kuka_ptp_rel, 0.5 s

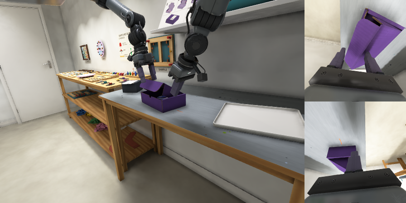R joints 74 58 -123 109 -25 -1 42, 348 -196 915, 2 50 -87, -100 3 -1, 0. L joints 86 15 -124 103 -41 -10 82, 377 -2 948, 1 -26 -97, 100 0 1, 59. Torso joints 664. Base. Camera -108 -612 1083, 60 74 -31, 76 -65 -9

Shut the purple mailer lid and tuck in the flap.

R: GRIP(0.5)
L: PTP_REL {A1 -2.51, A2 -8.58, A3 -1.97, A4 -7.94, A5 -7.07, A6 0.43, A7 3.83}
L: GRIP(94.0)
